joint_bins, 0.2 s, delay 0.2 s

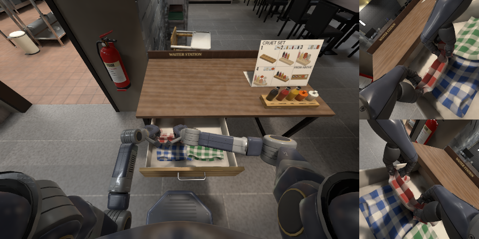R joints 28 49 -106 88 16 -54 61, 458 8 764, 0 0 -100, 91 41 0, 0, tips 15 39 125, 24 53 126, 2 54 124, -10 43 56, -22 42 51. L joints -35 0 33 96 14 -62 -25, 458 141 764, 0 1 -100, -92 40 1, 0, tips 14 -43 123, 24 -59 125, 6 -58 124, -10 -43 56, -22 -41 51. Torso joints 601. Base. Head 0 54. Camera 106 0 1452, 58 0 -81, 0 -100 0

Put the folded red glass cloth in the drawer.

132 123 123 133 120 125 132 0 128 128 128 128 128 128 128 128 128 128 128 128 128 128 128 126 117 124 133 131 134 133 0 128 128 128 128 128 128 128 128 128 128 128 128 128 128 128 128 128 128 128 128 128
